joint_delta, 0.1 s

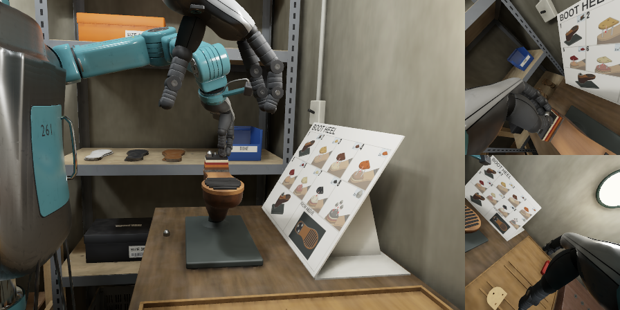R joints 68 72 -26 135 -102 102 -128, 387 -310 318, 0 0 -100, 100 0 0, 96, tips 15 -12 123, 21 106 124, 4 106 125. L joints 113 11 -108 93 86 -105 145, 485 100 200, 0 -1 -100, -39 -92 1, 8, tips 14 -32 124, 24 -55 126, 6 -54 125. Torso joints 344. Base. Camera 308 -702 314, 24 96 -15, 97 -24 2

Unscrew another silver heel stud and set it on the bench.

R506497501499503505500500 L522446451400620485611492t501495499i499503499m500503499 T498
